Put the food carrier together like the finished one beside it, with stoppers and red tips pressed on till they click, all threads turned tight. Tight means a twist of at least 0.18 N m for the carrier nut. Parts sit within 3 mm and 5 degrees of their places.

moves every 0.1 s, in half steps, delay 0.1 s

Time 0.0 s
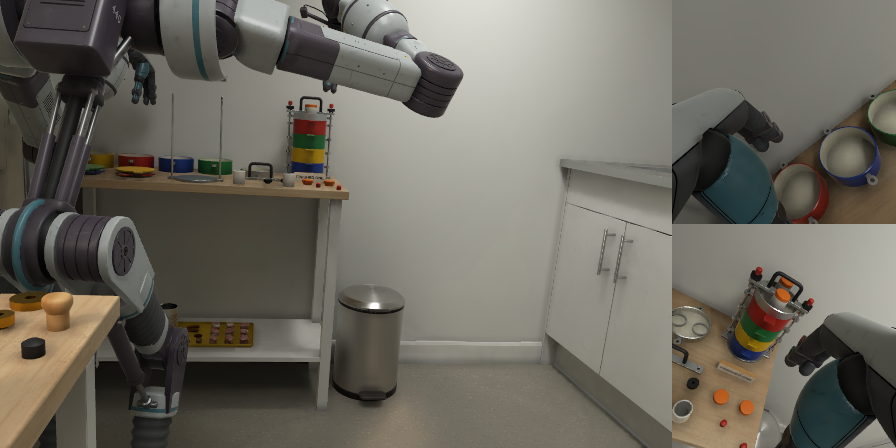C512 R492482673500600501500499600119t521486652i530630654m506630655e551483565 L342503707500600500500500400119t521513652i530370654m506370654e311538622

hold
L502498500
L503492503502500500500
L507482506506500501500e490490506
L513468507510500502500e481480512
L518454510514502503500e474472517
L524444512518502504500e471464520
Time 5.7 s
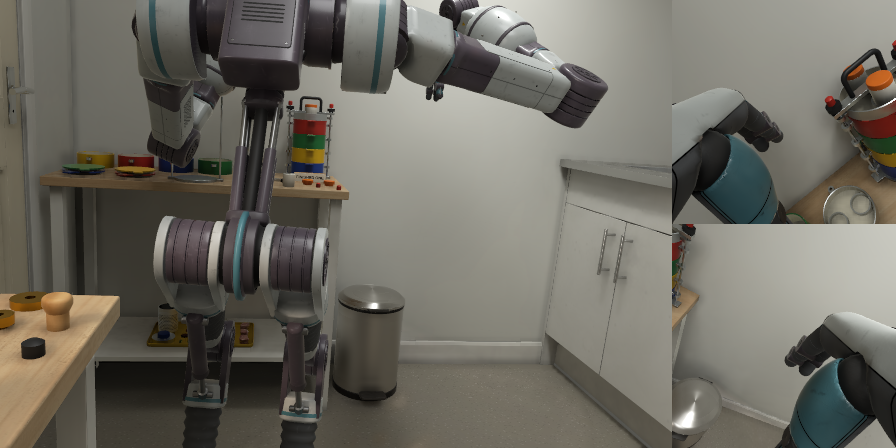C512 R574483678500600501500499600119t521486652i530630654m506630655e633483570 L433486716496598518497518402119t521513652i530370654m506370654e389529633

hold
hold
hold
hold
hold
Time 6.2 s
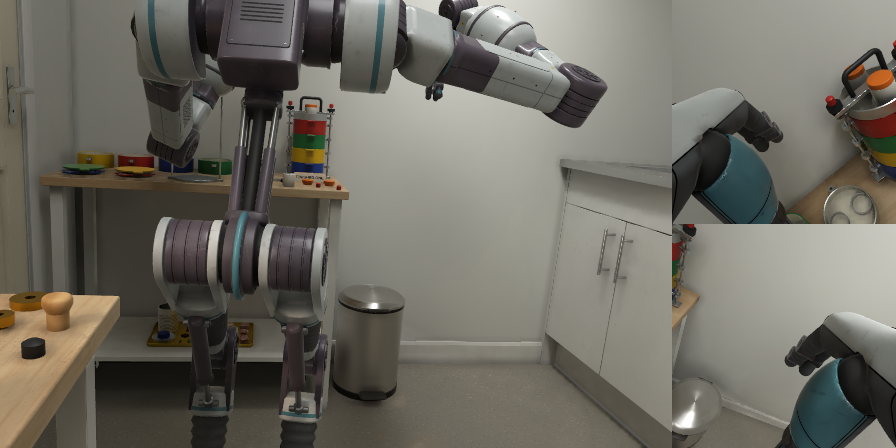C512 R573482678500600501500499600119t521486652i530630654m506630655e632483570 L433486716496598518497518402119t521513652i530370654m506370654e389529633

hold
R500492500e503488497 L500492500
R500476500e504468493 L500476500e510482500
R500456498502500500500e504450493 L500456498502500500500e517466498
R500446498e501444494 L500444498e519454498
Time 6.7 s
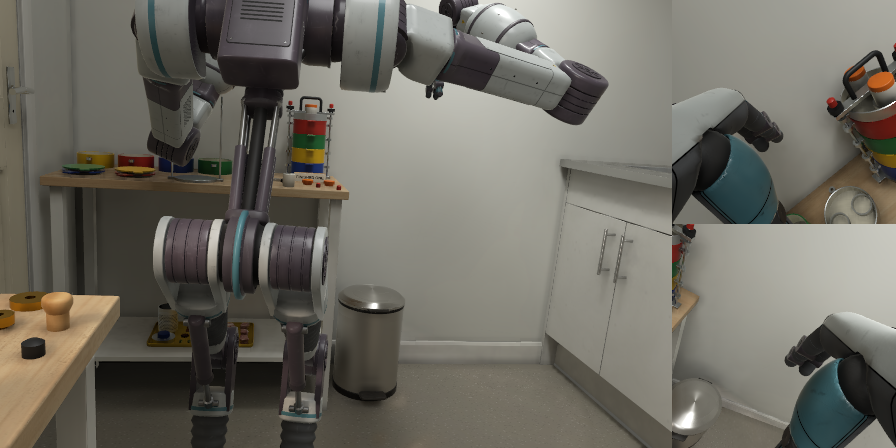C512 R573479678500600501500499600119t521486652i530630654m506630655e633477569 L432482716496598518497518402119t521513652i530370654m506370654e391526633

R500444498e500446498 L500444498e517450498
R500452500e498448498 L500450500e515454495
R500466502e500450492 L500466502e513462489
R502486502498500500500e500462490 L500490502498500500500e510480484
R500500502 L500504502e507496489
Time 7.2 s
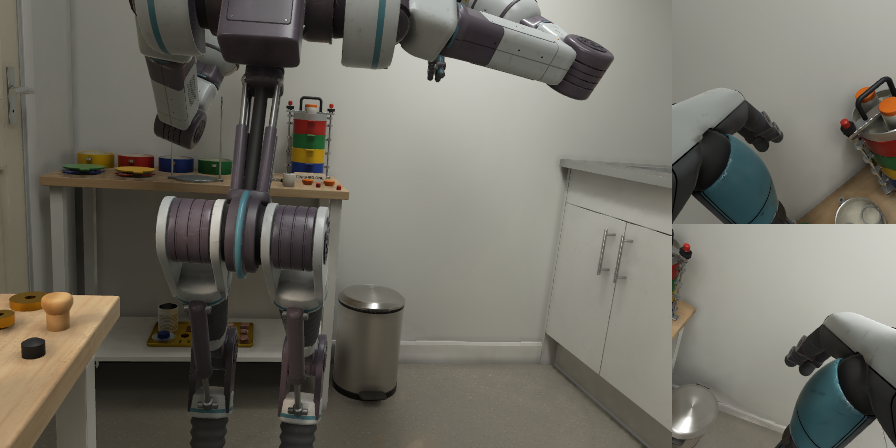C512 R573467678500600501500499600119t521486652i530630654m506630655e633464568 L432470716496598519497519402119t521513652i530370654m506370654e395515631

hold
hold
L500494500
R500498498
Le479492501
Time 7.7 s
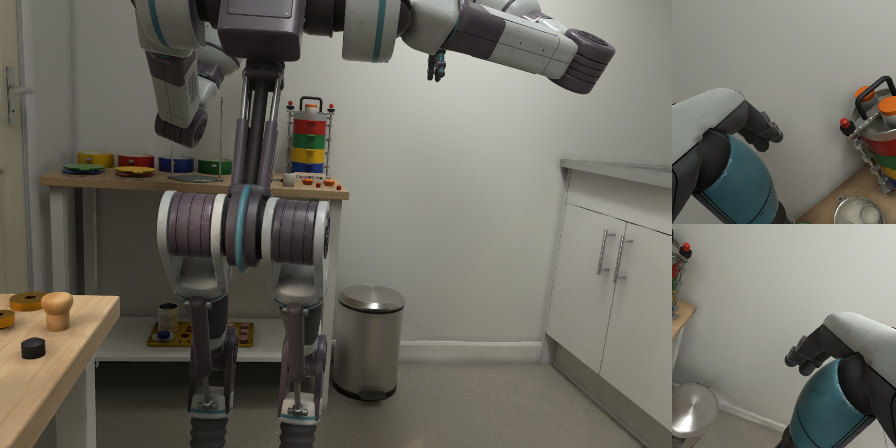C512 R573467678500600501500499600119t521486652i530630654m506630655e633464568 L432471716496598518497518402119t521513652i530370654m506370654e395516630

Le446478502
Le421466503
Le418460502
L500500500e420458500
Le422452499
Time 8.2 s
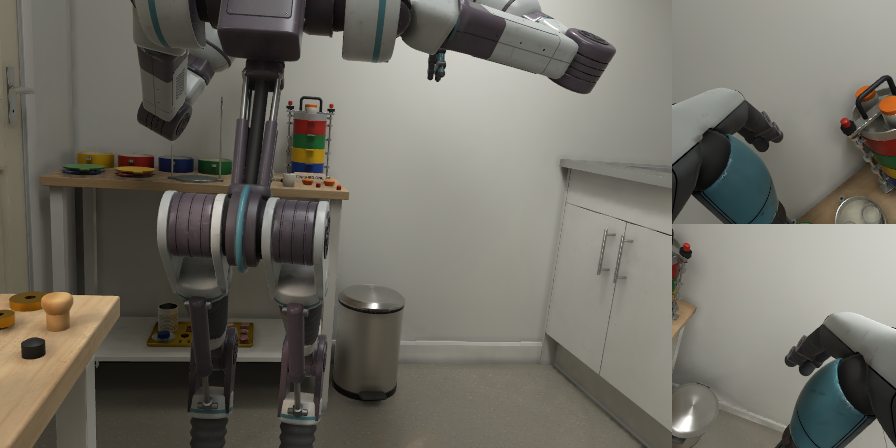C512 R573467678500600501500499600119t521486652i530630654m506630655e633464568 L432471716496598518497518402119t521513652i530370654m506370654e382510631

Le423448497
Le425446497
Le429442496
Le433440495
Le438436494
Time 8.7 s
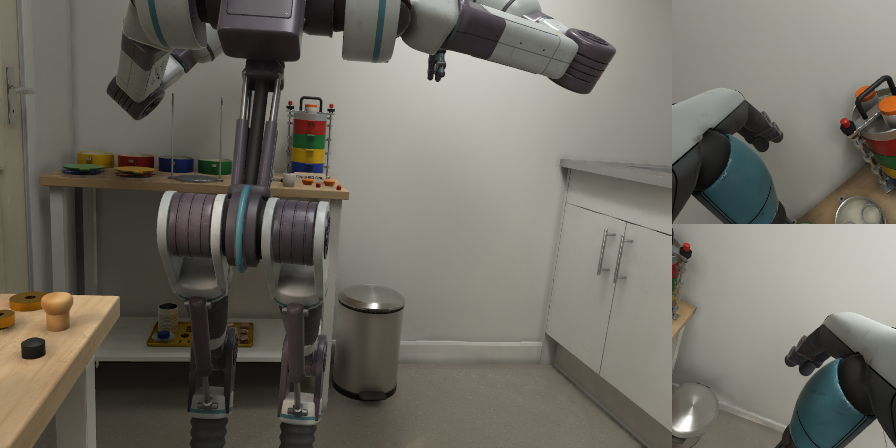C512 R573468678500600501500499600119t521486652i530630654m506630655e633464568 L432471716495598518497518402119t521513652i530370654m506370654e362496631

L500500498e442436493
Le446432492
Le451432491
Le465454492
hold
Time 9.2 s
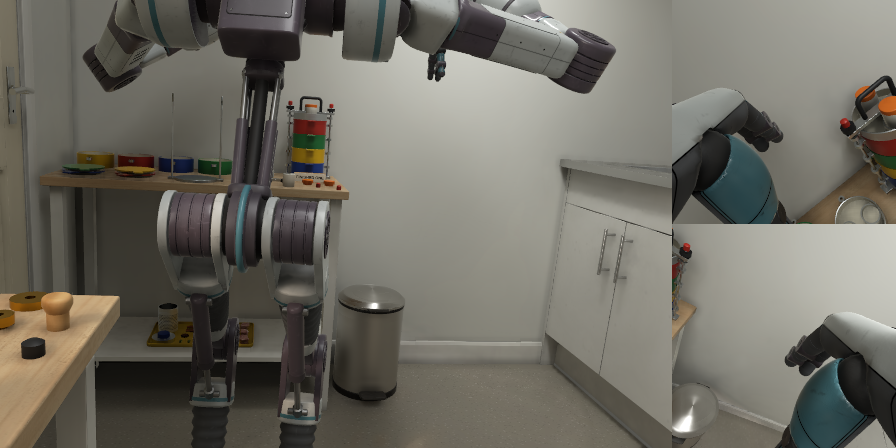C512 R573467678500600501500499600119t521486652i530630654m506630655e633464568 L432471716496598518497518402119t521513652i530370654m506370654e346477629

hold
hold
B501499500
R500500500 B503496500
B506491500
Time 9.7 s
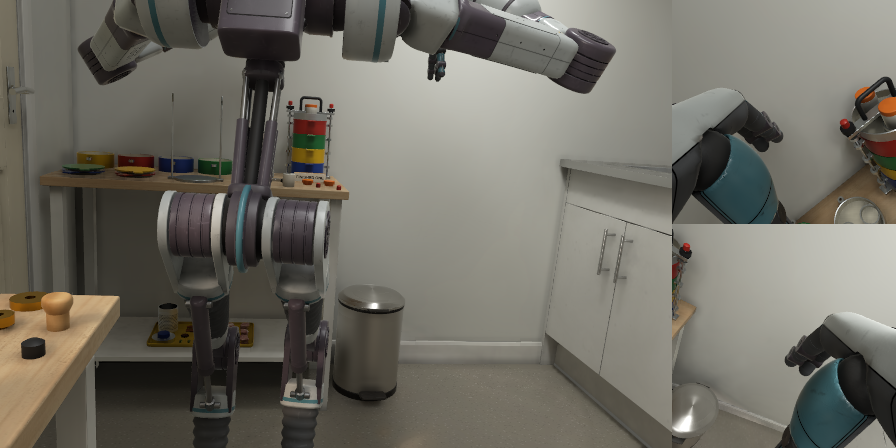C512 R573467678500600501500499600119t521486652i530630654m506630655e633464568 L433471716496598518497518402119t521513652i530370654m506370654e346477629

B509485500
B513479500
B517473500
B519469500
B521466501
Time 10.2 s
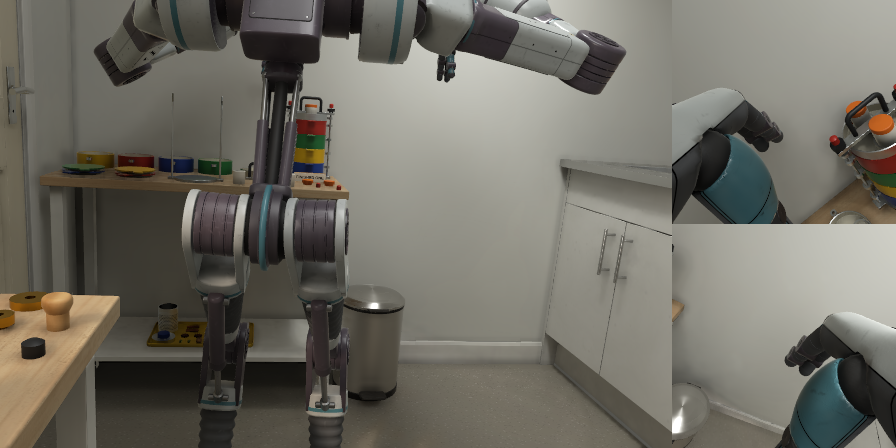C512 R585467685500600501500499600119t521486652i530630654m506630655e645464575 L444471724497598518497518402119t521513652i530370654m506370654e358477636

B523465501
B524463501
B524462500
B523462500
B523464500
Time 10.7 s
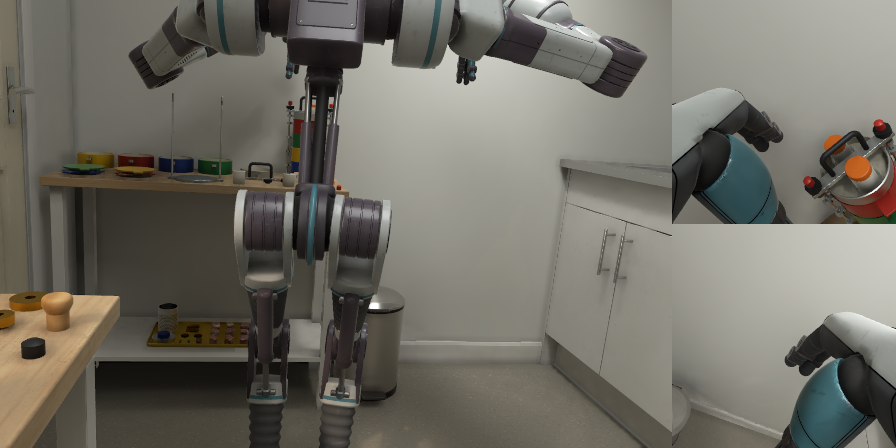C512 R604467698500600501500499600119t521486652i530630654m506630655e664464588 L463471736496598518497518402119t521513652i530370654m506370654e377477648

B521466501
B520469501
B517473500
B514478500
B511483500
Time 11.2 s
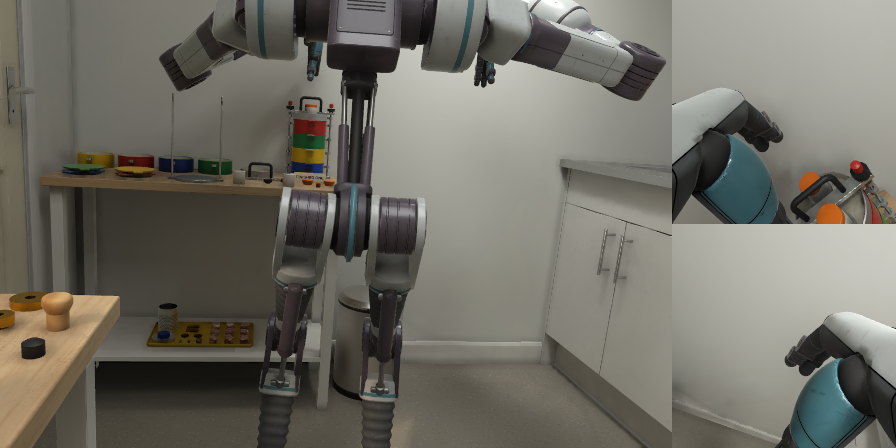C512 R618468707500600501500499600119t521486652i530630654m506630655e677464596 L478471745496598518497518402119t521513652i530370654m506370654e390477656

B507489500
B503494500
hold
hold
hold
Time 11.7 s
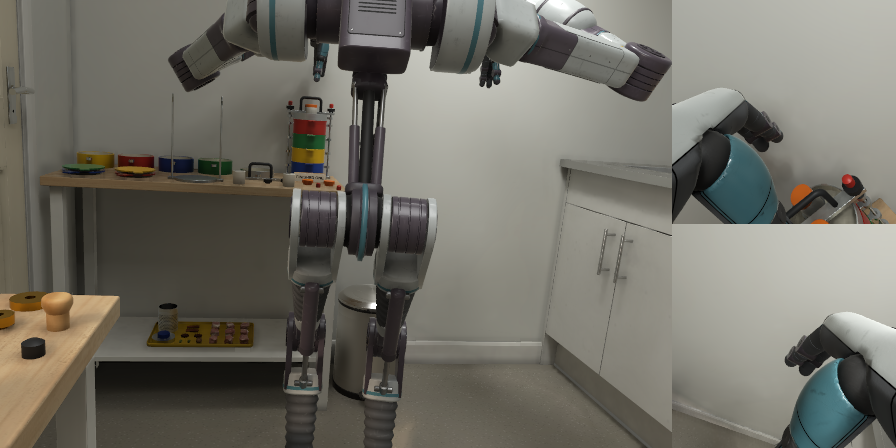C512 R622467709500600501500499600119t521486652i530630654m506630655e682464599 L481471747496598518497518402119t521513652i530370654m506370654e395477659

hold
hold
L486500489
L473500475
L464498467
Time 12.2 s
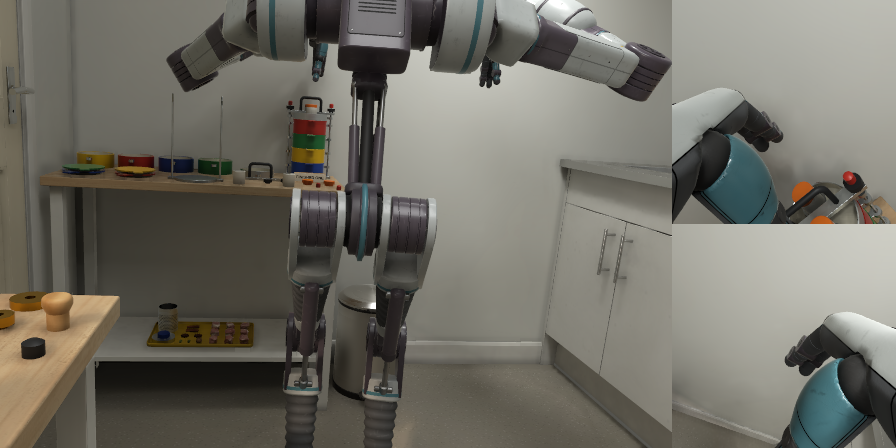C512 R622468710500600501500499600119t521486652i530630654m506630655e682464599 L479471745496598518497518402119t521513652i530370654m506370654e393477657

L467498472
L481500483
hold
hold
L502500502
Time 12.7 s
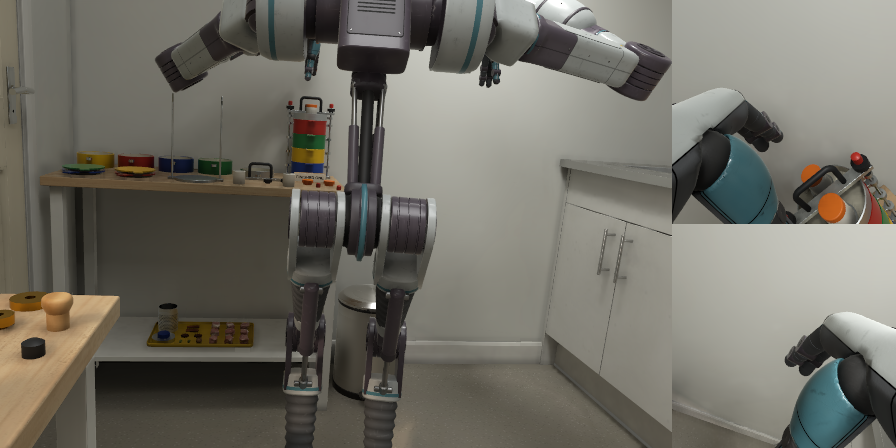C512 R622467710500600501500499600119t521486652i530630654m506630655e682464599 L474471741496598519497518402119t521514652i530370654m506370654e388478654

hold
Lt500504499i500494498m500498499
Lt500514494i500487493m500489494
Lt500523487i500475483m500484489
Lt501525481i500475480m500475481
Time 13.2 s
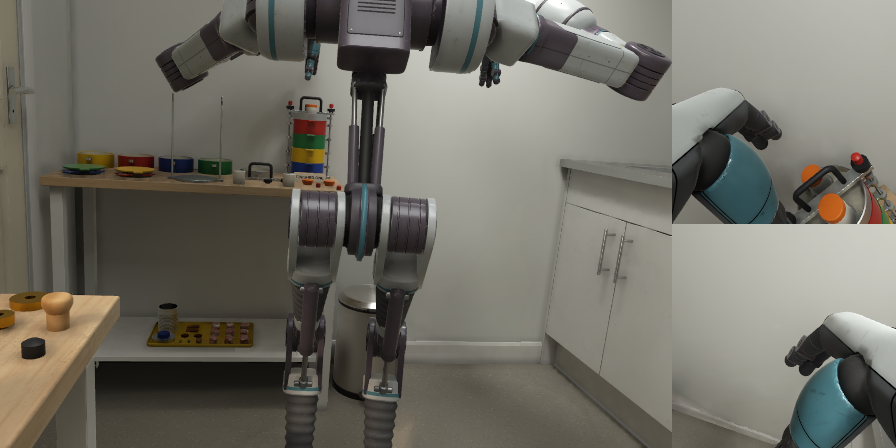C512 R622467710500600501500499600119t521486652i530630654m506630655e682464599 L474471741496598518497518402119t521522649i530364651m506364651e389478654

Lt499518485m500483486
Lt499509490
Li500496495m500494494
Li500498498
Lt501499500i500503503m500502502
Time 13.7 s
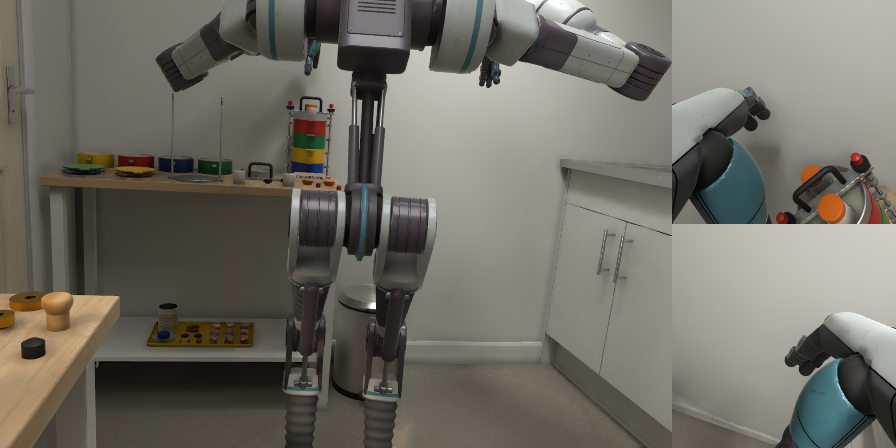C512 R622467710500600501500499600119t521486652i530630654m506630655e682464599 L474471741496598518497518402119t521544631i530341631m506342633e389478654

Lt501495503i500508507m500507507
Lt500492508i500511509m500511510
Lt500489510i500511510m500511510
Lt500488509i500511509m500512509
Lt500489507i500511508m500512508
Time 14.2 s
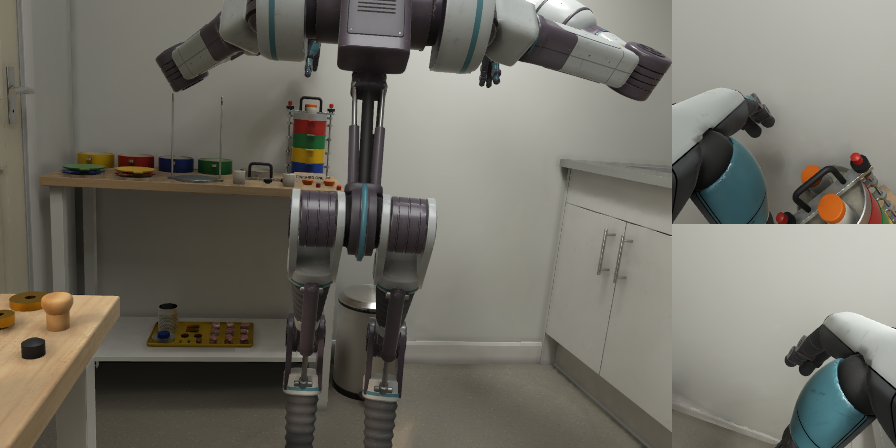C512 R622467710500600501500499600119t521486652i530630654m506630655e682464599 L474471741496598518497518402119t521533640i530354643m506354645e389478654

Li500506504m500505503
Lt500496503i500505503m500505503
Lt500498502i500504503
Lt500497502
Li500501500m500500501
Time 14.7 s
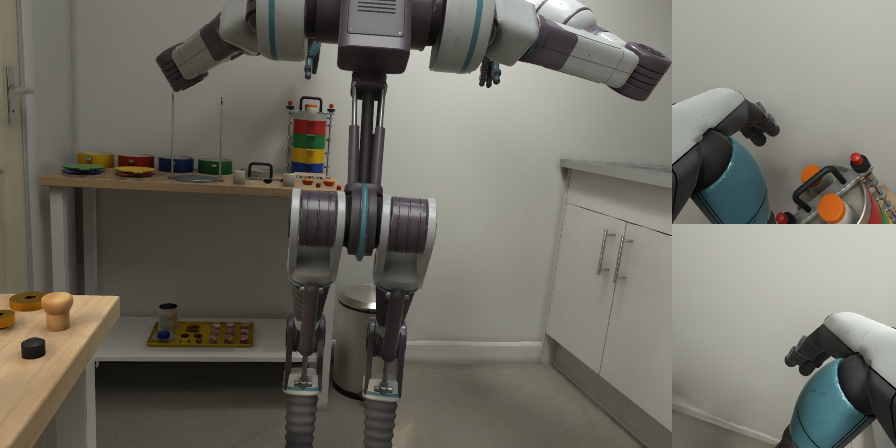C512 R622467710500600501500499600119t521486652i530630654m506630655e682464599 L474471741496598518497518402119t521524647i530363650m506363650e389478654

Lt500495500i500507502m500504501
L496502499t500501499i500501500m500500501
L478514499500504500500t500499501i500499500m500501500
L453528498498508502500t500490504i500503501m500502500
L425542495496514501500t500479506i500511503m500507501
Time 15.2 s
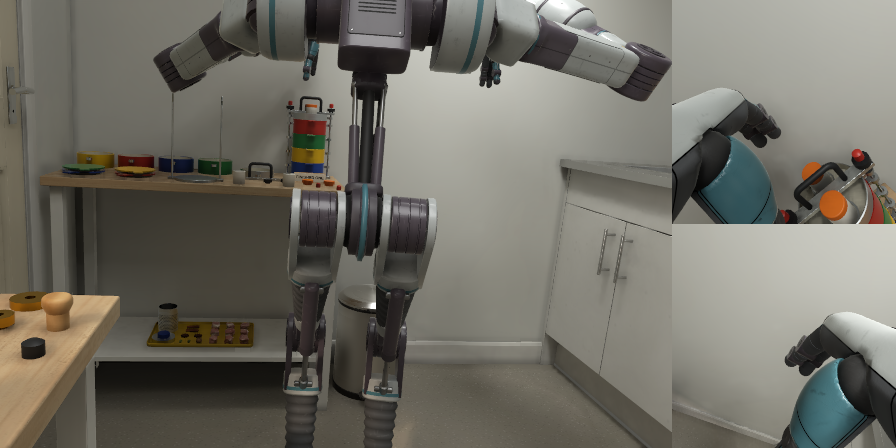C512 R622468710500600501500499600119t521486652i530630654m506630655e682464599 L472473741496598518495518402119t521521647i530365650m506364651e387478652

L407552495496516501500t500501500i500498500m500498500e427508422
L398558496496518501500e423504413
L398558496496518501500e430502412
L399558494496518501500i500498499e439500415
L401560494496516501500e443494415
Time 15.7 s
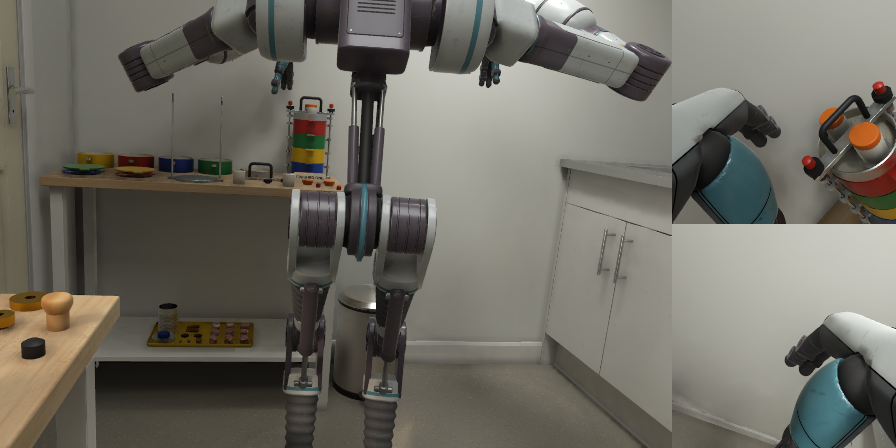C512 R622467710500600501500499600119t521486652i530630654m506630655e682464599 L448486740497599515480514403119t521519649i530364650m506363651e370480633

L399560494496516499500
L398560496494518499500
L398560496494518501500
L400560496496518501500
L400560496496518501500
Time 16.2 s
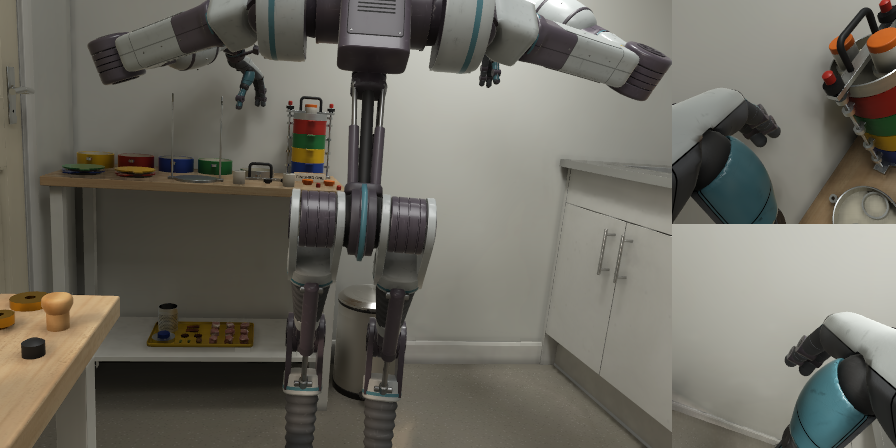C512 R622467710500600501500499600119t521486652i530630654m506630655e682464599 L422502738498599510465509407119t521520648i530364650m506363651e358478614

L401560494496516499500
L401560494496516499500
L399560494496518501500
L398558496496518501500
L400560496496518501500e496500489
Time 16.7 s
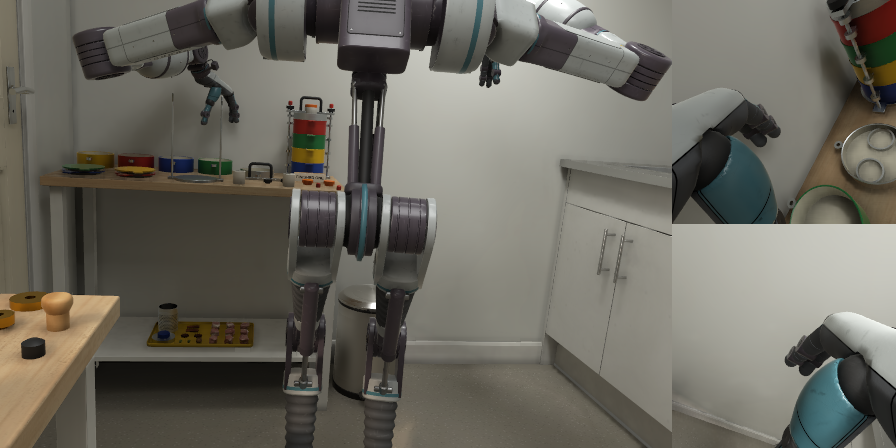C512 R622467710500600501500499600119t521486652i530630654m506630655e682464599 L396517736500600507450506414119t521520648i530364650m506363651e353476603

L400560496496518501500
L400560496496518501500
L403560494496516499500
L409558496496516501500
L429550496496512501500
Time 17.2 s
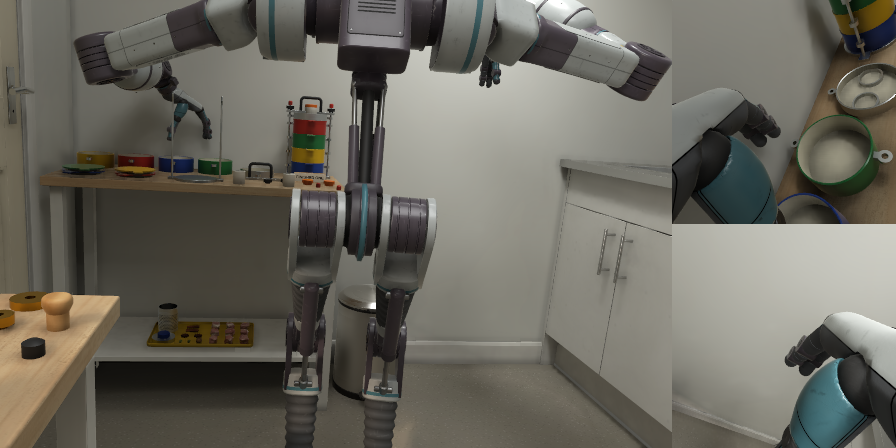C512 R622467710500600501500499600119t521486652i530630654m506630655e682464599 L368535735502600503436504423119t521520648i530364650m506363651e355481604

L457542499498508502500
L482526498
hold
L500498500
hold
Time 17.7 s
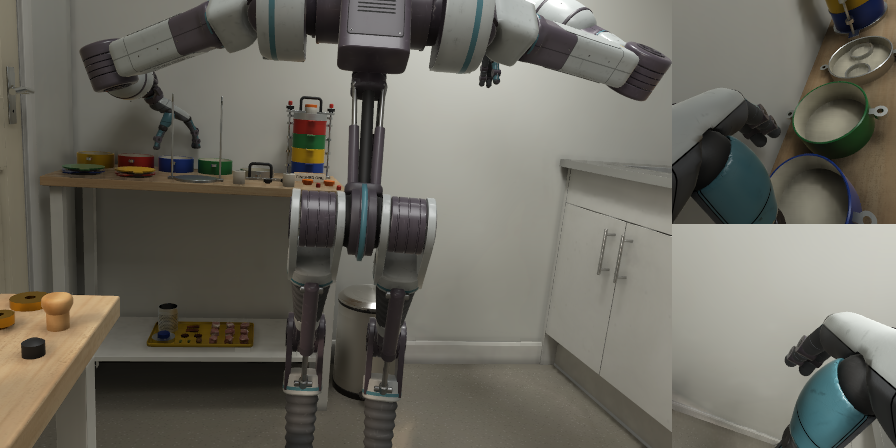C512 R622467710500600501500499600119t521486652i530630654m506630655e682464599 L362540734502600502433503426119t521520648i530364650m506363651e356483606

L500502502
L500516502
L502532500
L502544498
L502546500e505512503
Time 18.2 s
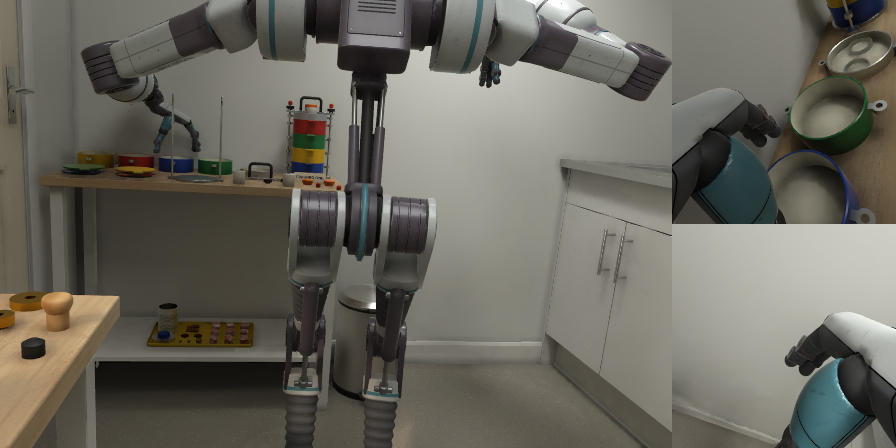C512 R622467710500600501500499600119t521486652i530630654m506630655e682464599 L362546735501600502433503426119t521520648i530364650m506363651e357485606

L500542500
L500534500
L500522498
L502508500
hold
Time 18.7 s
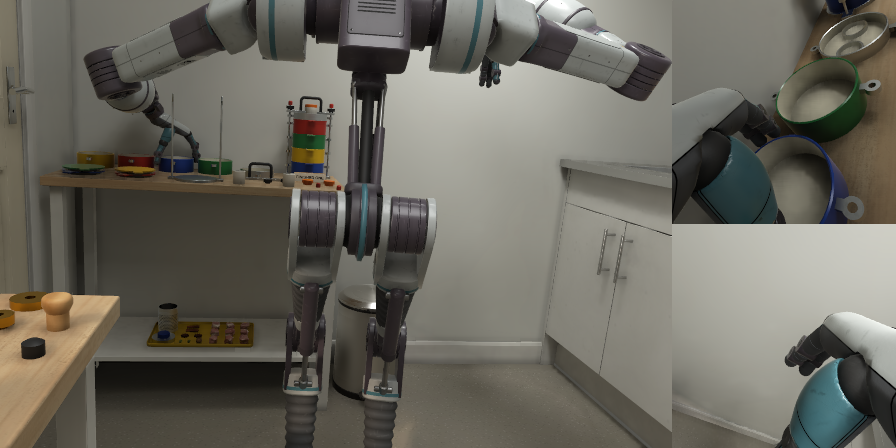C512 R622467710500600501500499600119t521486652i530630654m506630655e682464599 L363553734501600502433502426119t521520648i530364650m506363651e358487607

hold
Lt500498501i500502501m500502501
Lt500495503i500506503m500506503
Lt500492504i500509504m500509503
Lt500490504i500510504m500511502
Lt501500499i500510502m500511501
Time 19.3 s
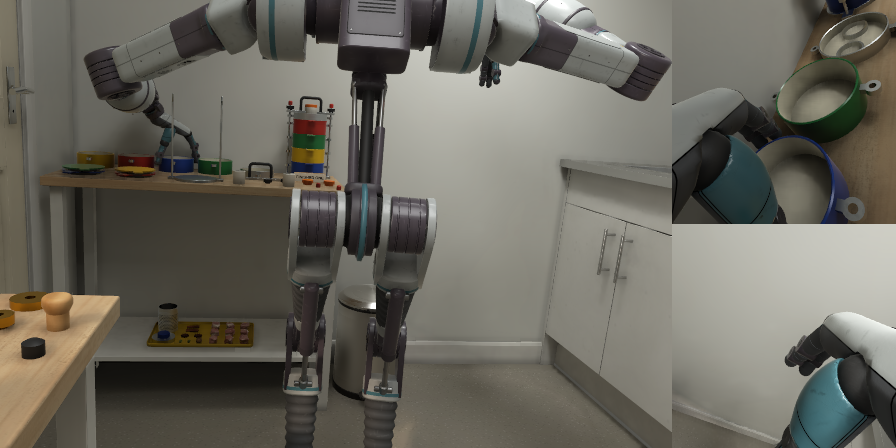C512 R622467710500600501500499600119t521486652i530630654m506630655e682464599 L363553735501600502433502426119t521517651i530369653m506368654e358487607

L500500500i500497499m500506501
Lt500499500i500502501m500500501
Lt500489504i500506502m500501500
Lt500480506i500516504m500505500
Lt500474505i499518503m500508500
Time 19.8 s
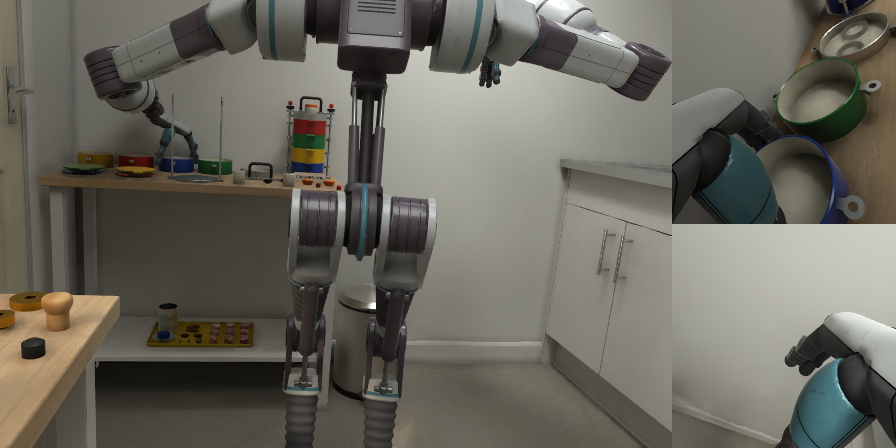C512 R622467710500600501500499600119t521486652i530630654m506630655e682464599 L363553735501600502433502426119t521515651i530374655m506377655e358487607

hold
Lt501475505i499516503
hold
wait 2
L500498500
L500490500
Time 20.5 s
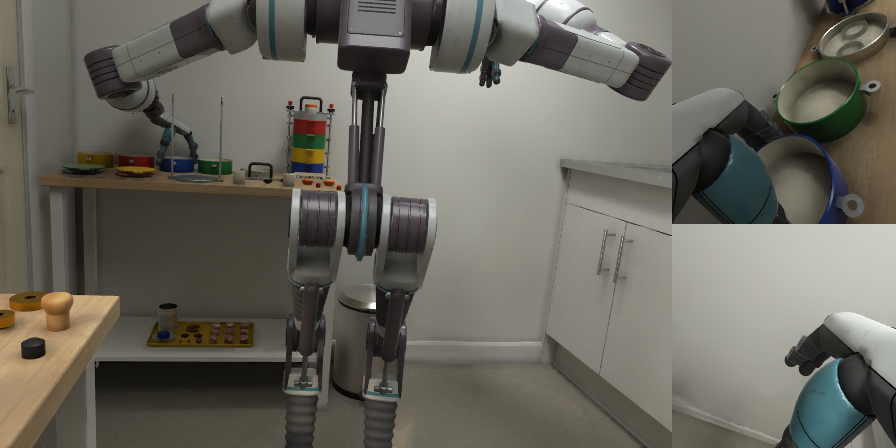C512 R622467710500600501500499600119t521486652i530630654m506630655e682464599 L363553734501600502433502426116t521513652i530375655m506377655e358487607

L502468498
L503444495500496500500
L510424482500482500500
L518416467500470500500
L524418458500464500500
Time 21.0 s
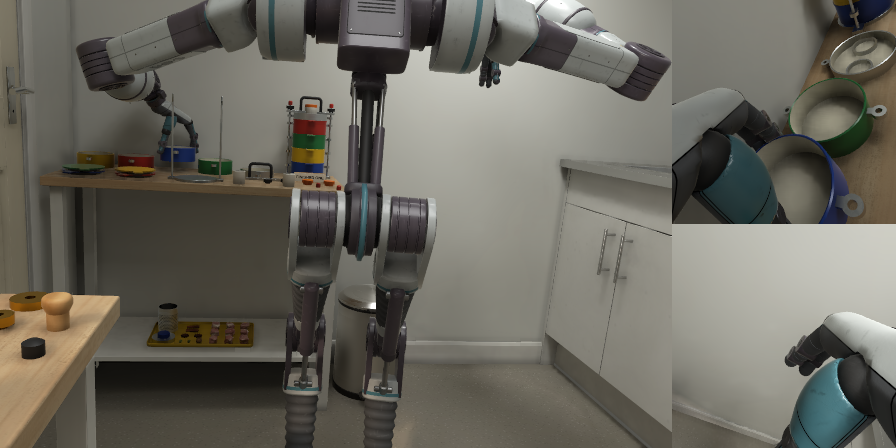C512 R622467710500600501500499600119t521486652i530630654m506630655e682464599 L365539731500600502442502418116t521513652i530375655m506377655e353479599

L526422457500462500500
L528426457500462498500
L526426457500462498500
L526426457500462498500
L526426457500462498500
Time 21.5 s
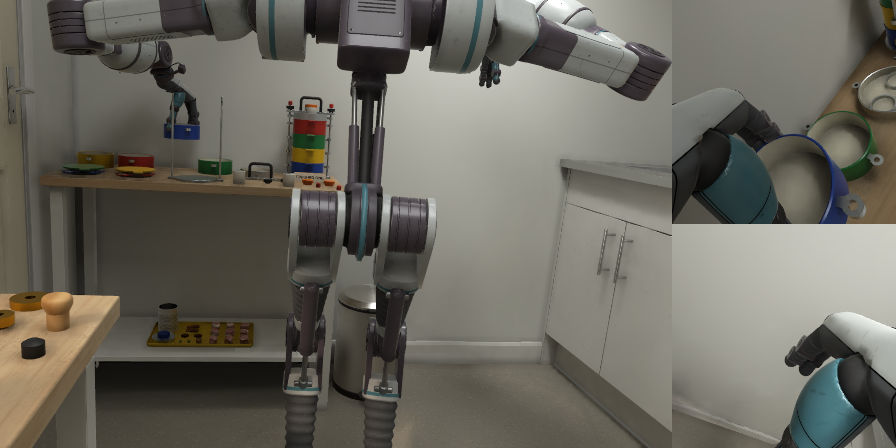C512 R622467710500600501500499600119t521486652i530630654m506630655e682464599 L371519720499600502473502404116t521513652i530375655m506377655e345460582

L526424457498462498500
L526426457498462498500
L526426459500460500500
L526426459500460500500t501478504i499517503
L526428459500462500500
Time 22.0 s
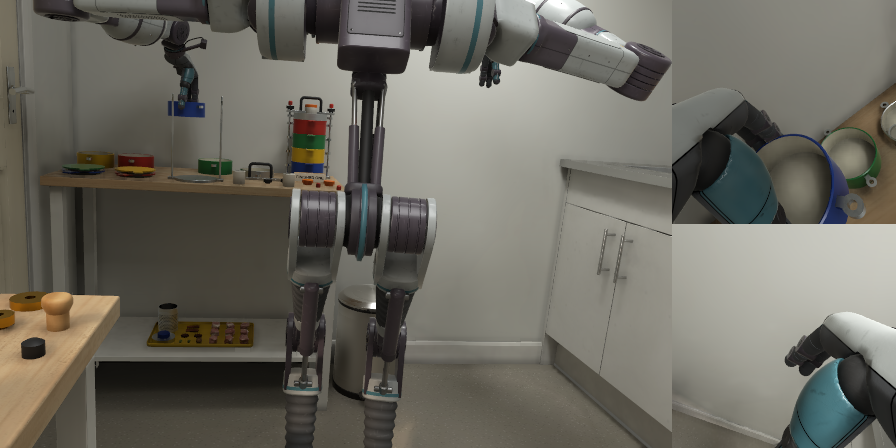C512 R622467710500600501500499600119t521486652i530630654m506630655e682464599 L378500709499600502508502400116t521513652i530375655m506377655e343444572

L526432457498462500500
L526442457498462500500
L526454459500460500500
L526466459500460500500
L526476459498462500500
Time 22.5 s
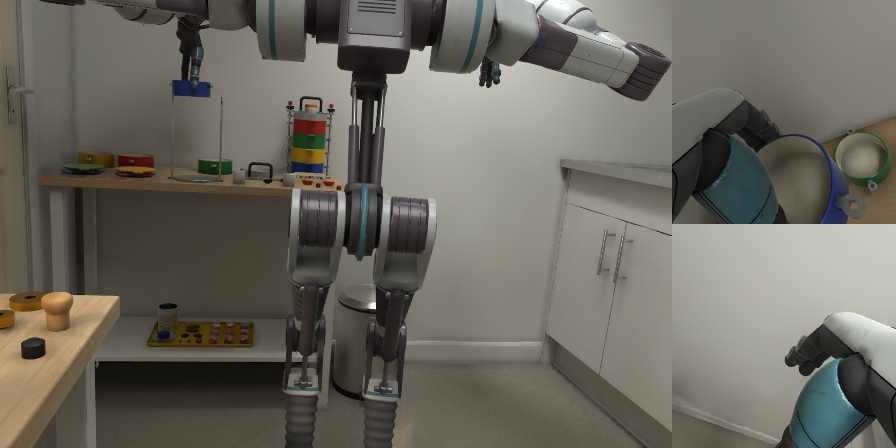C512 R622467710500600501500499600119t521486652i530630654m506630655e682464599 L384486698498600503543503410116t522512652i530376655m506377655e343439569

L526486457498462500500
L526494459498462500500
L526500459498462500500
L525506461498464500500
L518522473498474502500
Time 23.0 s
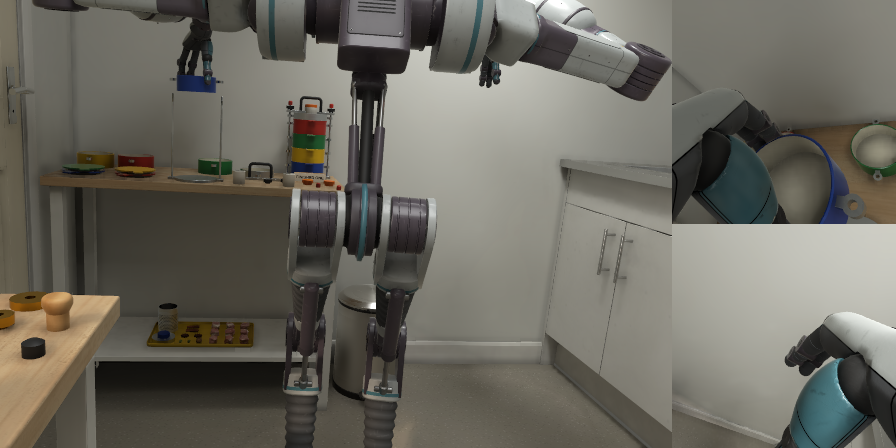C512 R622467710500600501500499600119t521486652i530630654m506630655e682464599 L390484688498600502568503427116t522512652i530376655m506377655e343443572

L509538486498486502500
L503532495
hold
hold
Lt499478504m501508501
L500500500
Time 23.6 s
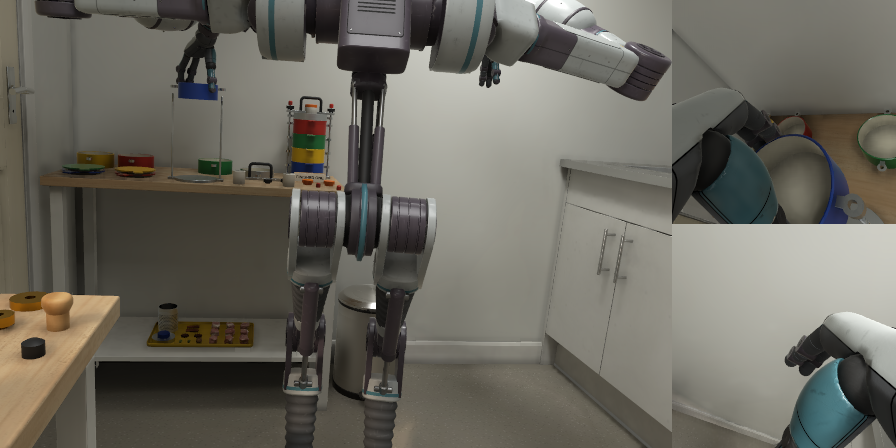C512 R622467710500600501500499600119t521486652i530630654m506630655e682464599 L392489685497600502575503434116t522512652i530376655m506377655e343446575

L500504500
L500510498498500502500
L500512498
L500512498498500502500
L498510498
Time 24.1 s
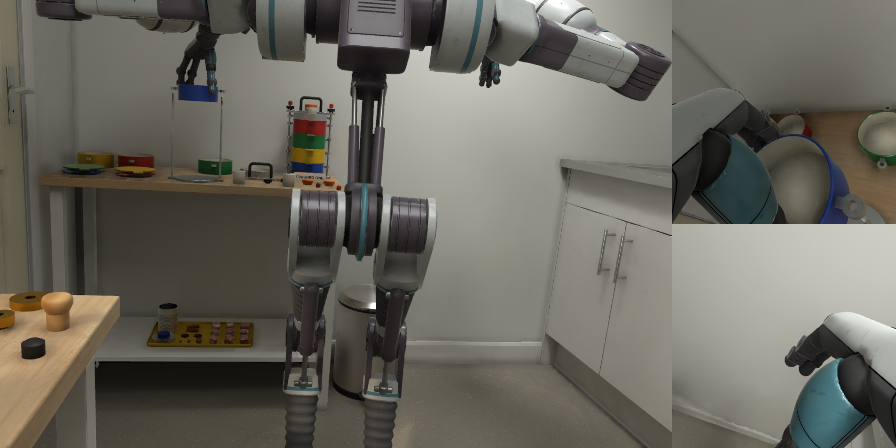C512 R622467710500600501500499600119t521486652i530630654m506630655e682464599 L392491685496600500575503433116t521513652i530376655m506378655e343447575

L500508498
L500506500
L500504500
L500504500t501479504
L500506500
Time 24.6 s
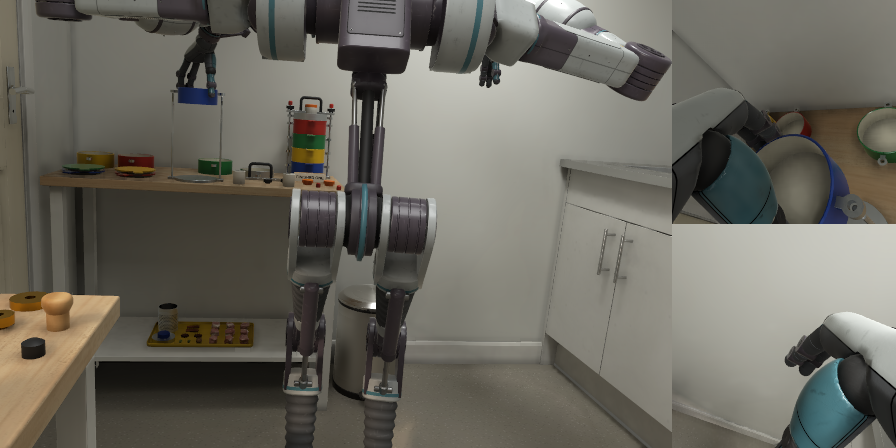C512 R622467710500600501500499600119t521486652i530630654m506630655e682464599 L392493684496600500575503433116t521513652i530376655m506378655e343447575

L500510500
L500510500
L500508500
L500504500
hold
